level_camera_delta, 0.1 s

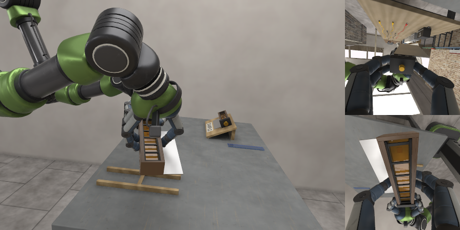R -32 198 497, -9 87 49, -99 -1 -16, 38, tips 0 -26 145, 12 29 146, -12 29 146. L -47 180 587, 9 26 -96, 99 2 10, 44, tips 0 30 145, 12 -31 146, -12 -31 147. Base. Camera 408, 2 27 96, 100 -7 0

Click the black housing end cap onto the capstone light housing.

R500498500500500500485t500527489i500476493m500475491 L501500497497498499485t500470489i500526492m500525493 B500500500
